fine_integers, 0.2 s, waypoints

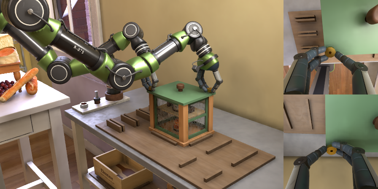R 730 -340 216, 13 4 -99, -18 98 2, 16, tips 0 -18 144, 12 11 144, -12 20 146. L 572 -156 217, 14 0 -99, -10 -100 -2, 17, tips 0 18 144, 12 -20 146, -12 -13 144. Base. Camera -235 -1291 688, 52 78 -34, 82 -57 -6
73050,-34011,21614,-2735,29941,489,1630,0,-1777,14412,1151,1140,14384,-1152,1986,14642,57192,-15557,21733,-31195,1523,-2188,1735,0,1812,14416,1151,-2003,14648,-1152,-1263,14439,0,0,0

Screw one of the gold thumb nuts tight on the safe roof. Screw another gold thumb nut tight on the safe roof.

73285,-33965,21804,3273,29888,-175,194,0,-863,14038,1152,1202,14429,-1151,686,14242,57293,-15609,21754,-30707,7805,-2191,56,0,730,14045,1152,-803,14248,-1151,-1075,14369,-23,9,8
